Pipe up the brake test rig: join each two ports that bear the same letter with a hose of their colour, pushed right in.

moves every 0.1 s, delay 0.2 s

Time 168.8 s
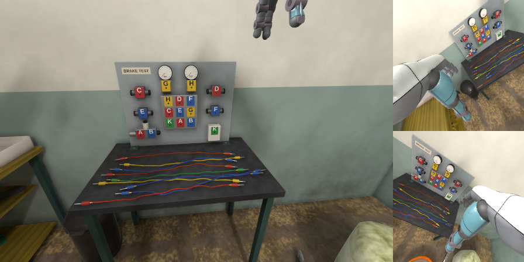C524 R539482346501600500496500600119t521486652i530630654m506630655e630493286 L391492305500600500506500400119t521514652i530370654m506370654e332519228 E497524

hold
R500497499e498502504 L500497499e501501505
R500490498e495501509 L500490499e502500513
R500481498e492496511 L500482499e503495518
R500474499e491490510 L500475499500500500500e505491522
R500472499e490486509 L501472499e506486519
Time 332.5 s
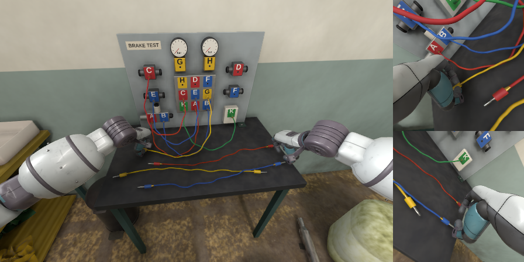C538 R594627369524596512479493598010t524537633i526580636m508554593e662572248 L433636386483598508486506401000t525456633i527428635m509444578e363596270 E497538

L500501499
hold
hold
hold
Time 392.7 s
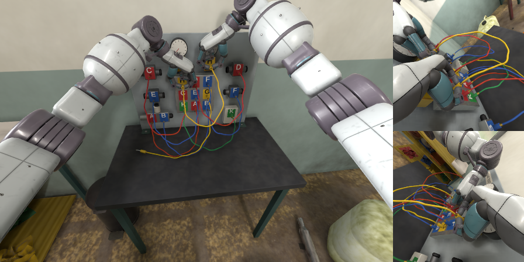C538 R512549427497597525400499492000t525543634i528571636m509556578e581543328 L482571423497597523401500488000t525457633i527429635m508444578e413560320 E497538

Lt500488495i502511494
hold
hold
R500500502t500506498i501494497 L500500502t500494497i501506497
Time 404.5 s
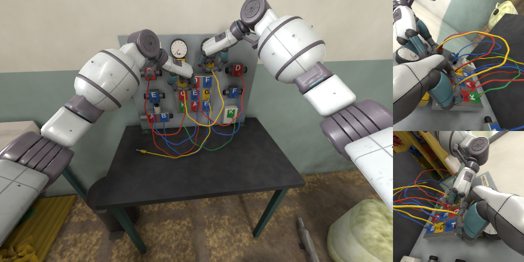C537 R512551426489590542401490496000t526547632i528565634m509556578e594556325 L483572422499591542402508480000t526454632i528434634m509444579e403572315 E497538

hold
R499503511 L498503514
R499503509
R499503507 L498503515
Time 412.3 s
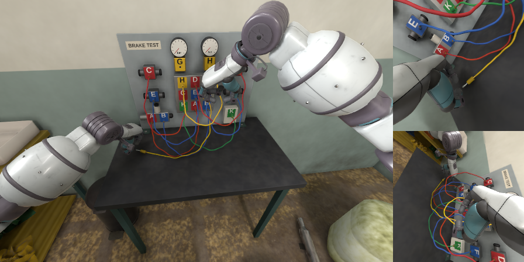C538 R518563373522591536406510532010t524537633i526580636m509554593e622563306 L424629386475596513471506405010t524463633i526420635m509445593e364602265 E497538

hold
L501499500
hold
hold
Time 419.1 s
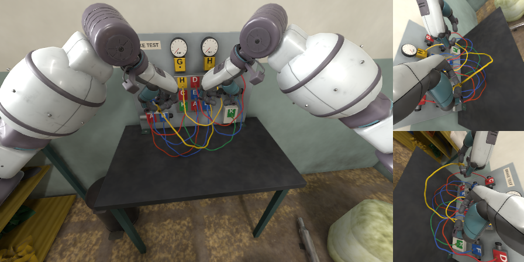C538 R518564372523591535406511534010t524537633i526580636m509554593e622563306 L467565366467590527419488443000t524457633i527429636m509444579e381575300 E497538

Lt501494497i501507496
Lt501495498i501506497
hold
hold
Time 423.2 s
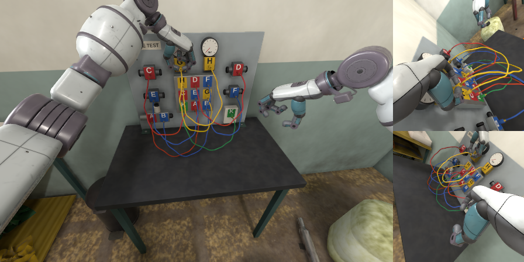C538 R567577367496599513427488568030t524523635i524594637m509554593e658566262 L481551422495597524401499485000t526457634i527429635m509444579e417552322 E497538

Lt500489496i502511494
Lt500488495i503512493
hold
Li502512493
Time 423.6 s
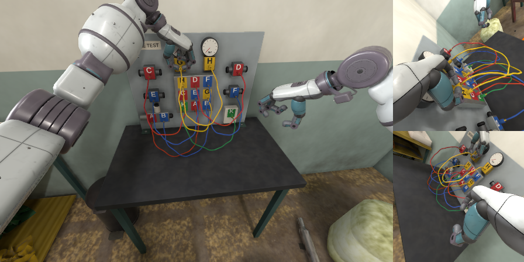C538 R567577367496599513427488568030t524523635i524594637m509554593e658565262 L480551424495597523401499485000t526457634i527429636m509444579e418550323 E497538

hold
hold
hold
hold
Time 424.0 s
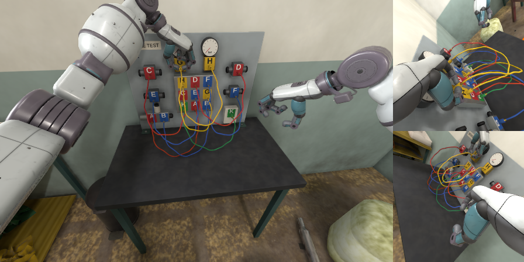C538 R567577367496599513427488568030t524523635i524594637m509554593e658565262 L480551424495597523401499485000t526457634i527429636m509444579e418550323 E497538

hold
L500500502t500491496i502509495
L500500501t500497499i501503499
Lt500501500i500499500
hold
L500500501t500501500
L500500501501500500500t500501500i500499500
L500500498504500500500t499503500i499497500
L500501495508501501500t499507499i499492499m500501504
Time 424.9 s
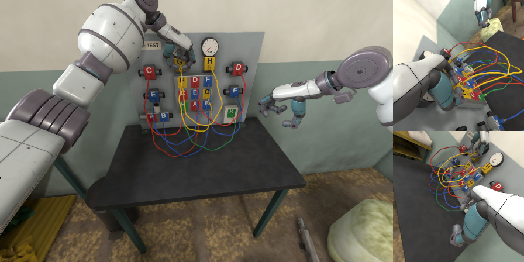C538 R567577367496599513427488568030t524523635i524594637m509554593e658565262 L481551424495597523401499485002t526459634i527428636m509444579e418550323 E497538

L500502492511502501500m500500507
L500502490512502501500t499503500m500500507e477517491
L500503488509502501500t499499500i500499500m500500508e480515491
L499504488505501501500m500501506
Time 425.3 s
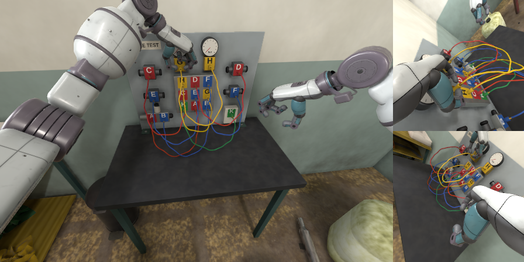C538 R567577367496599513427488568030t524523635i524594637m509554593e658565261 L481551421494593536401499487012t525465633i526420635m509445585e411557320 E497538

L500504492m500501506
L500502497
hold
hold
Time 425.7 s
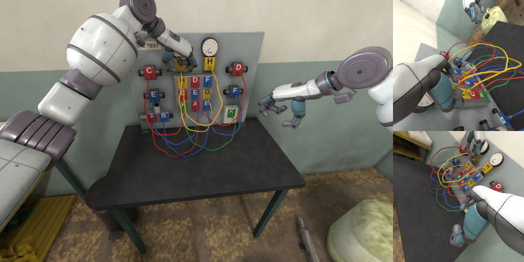C538 R567577367496599513427488568030t524523635i524594637m509554593e658566261 L480552418494591541401499487010t524463633i526420635m509446592e407560318 E497538

hold
L501500500t500498500i500503500
L501501501t500496500i501504500
L501501501i501505500
Lt500497500i501505500
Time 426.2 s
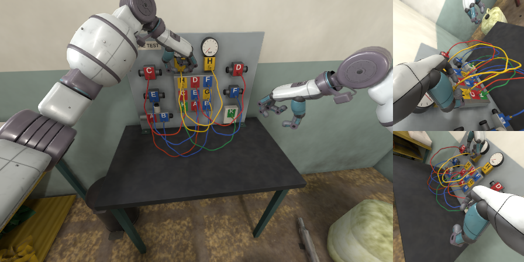C538 R567577367496599513427488568030t524523635i524594637m509554593e658566262 L481552418494591541401499487008t524462633i526422635m509446593e408560318 E497538

Lt500498500i500504500
Lt500497500i500504500
Lt500497500i500504500
Lt500496500i501504500
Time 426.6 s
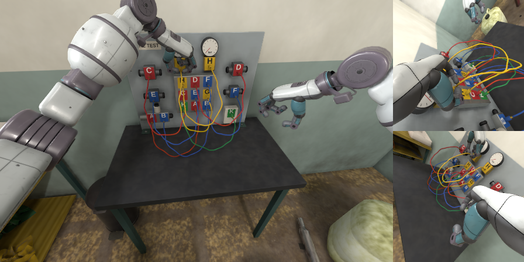C538 R567577367496599513427488568030t524523635i524594637m509554593e658566261 L481552418494591541401499487001t524459633i527427635m509446593e408560318 E497538

L500501503t500496500i501505500
L500502506t500496500i501505500
L500503508t500500499i499500500
L499504510t500492496i501507496m500500498
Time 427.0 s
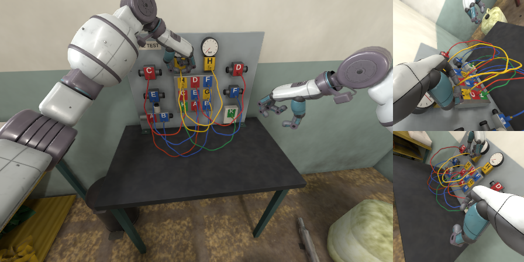C538 R567577367496599513427488568030t524523635i524594637m509554593e658566262 L481553419494591541401499488000t525455634i528432635m509446593e409560318 E497538

L499504512t501484491i503514491m500501496
L499503513t501479489i504519488
L498503515m500500496
L497503516m500500496
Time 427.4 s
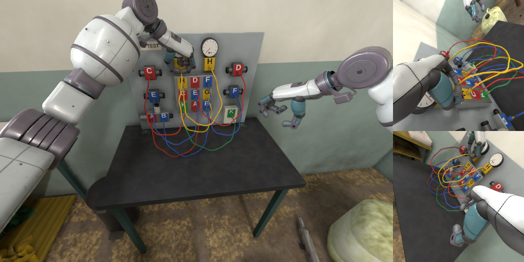C538 R567577367496599513427488568030t524523635i524594637m509554593e658566262 L481553421494591541401499488000t527454632i528433634m509446590e410559320 E497538

L499503514m500500496
Lm500500496
hold
Lm500500496
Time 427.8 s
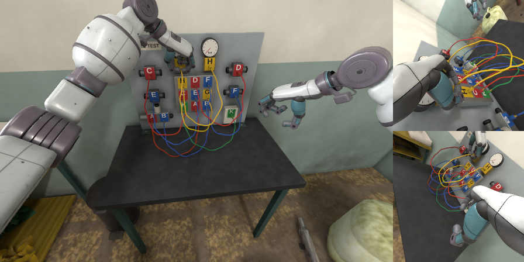C538 R567577367496599513427488568030t524523635i524594637m509554593e658566262 L481553423494591541401499488000t527454631i528434634m509446585e411559320 E497538

hold
hold
Li503518490m500499498
L500502507t500481491i503517490
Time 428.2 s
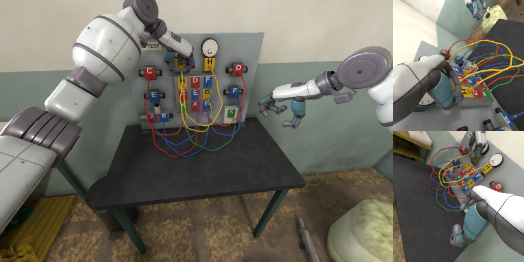C538 R567577367496599514427488568030t524523635i524594637m509554593e658566262 L481553424494591541401499488000t527454631i528434634m509446581e411559320 E497538

L500501502t499492497i501506496m500500502
L501499496t498510503i498486502m500500507
L502493490t497522504i496477503m500499510
L503487482500500500500t498524503i496477502m500499509
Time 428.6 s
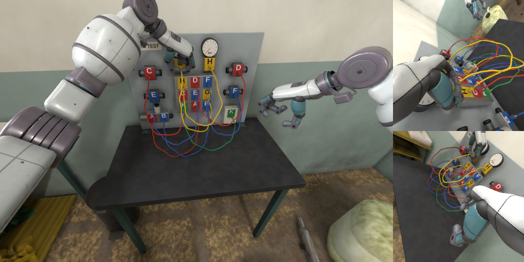C538 R567577367496599513427488568030t524523635i524594637m509554593e658566262 L481553423494591541401499487000t526454632i528433634m509446581e410559319 E497538

L504482472t499515501i497484501m500500507
L504483463i499493500
L503486454499499500500
L500493448498497499500e475511488
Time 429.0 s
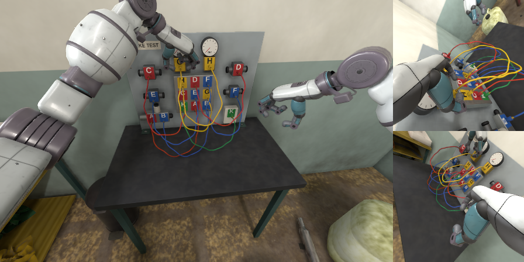C538 R567577367496599513427488568030t524523635i524594637m509554593e658565261 L482547414494591542401499487030t524477635i524408637m509445592e406560317 E498538

L490503448497492497500
L480513451495488495500
L471522458494484494500
L467527464493482493500
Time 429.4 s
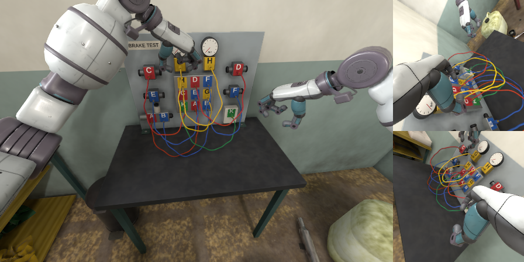C538 R567577367496599513427488568030t524523635i524594637m509554593e658565261 L480546394493591540402501480031t524477635i524406637m509446593e394566311 E498538

L465529467493481493500
L466528467493481494500
L466527467493481494500
L466527467493481494500
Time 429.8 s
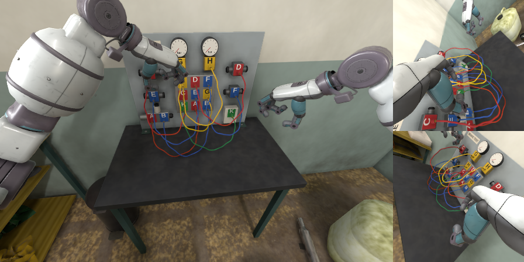C538 R567577367496599513427488568030t524523635i524594637m509554593e658565261 L468556378493595531411508456031t524477635i524406637m509446593e379578297 E497538

L466528467494481494500
L466528467494481494500
L467527468494482494500
L470525470494484494500
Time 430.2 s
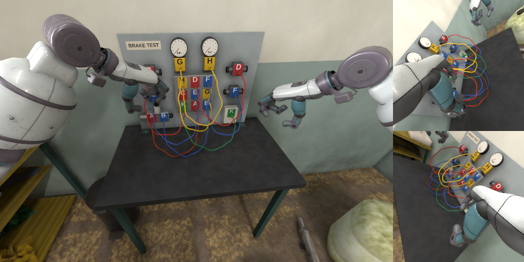C538 R567577367496599513427488568030t524523635i524594637m509554593e658565261 L454567364494598521427511433031t524477635i524406637m509446593e365586280 E497538

L476520476495487496500
L483514483496490497500
L491507492
L497503498499498500500
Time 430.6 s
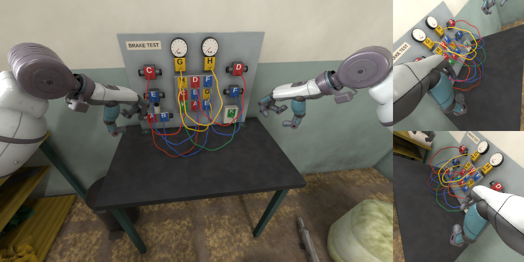C538 R567577367496599513427488568030t524523635i524594637m509554593e658565262 L443577353498599514443511418031t524477635i524406637m509446593e356590265 E497538

hold
hold
hold
hold
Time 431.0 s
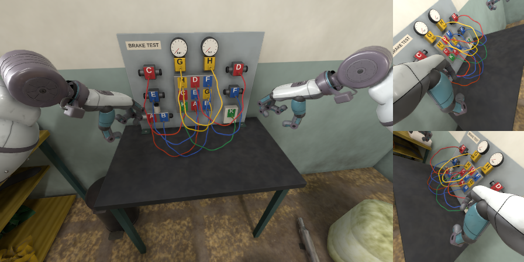C538 R567577367496599513427488568030t524523635i524594637m509554593e658565261 L442578352499599513446510416031t524477635i524406637m509446593e355590264 E497538

hold
hold
hold
hold
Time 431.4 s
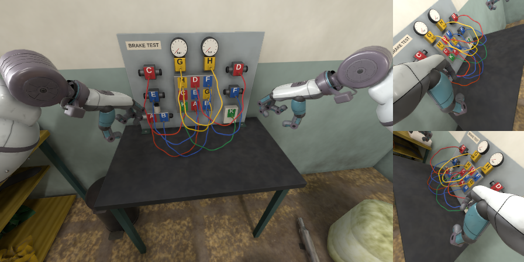C538 R567577367496599513427488568030t524523635i524594637m509554593e658565262 L442578352498599513446510416031t524477635i524406637m509446593e355590264 E497538

hold
hold
hold
hold
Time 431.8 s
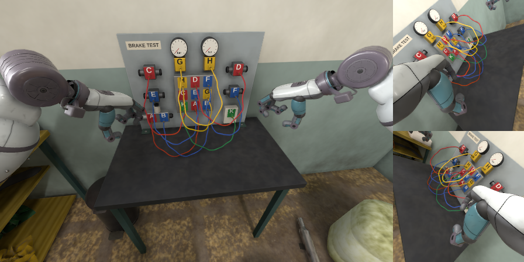C538 R567577367496599513427488568030t524523635i524594637m509554593e658565262 L442578352498599513446510416031t524477635i524406637m509446593e355590264 E497538

done
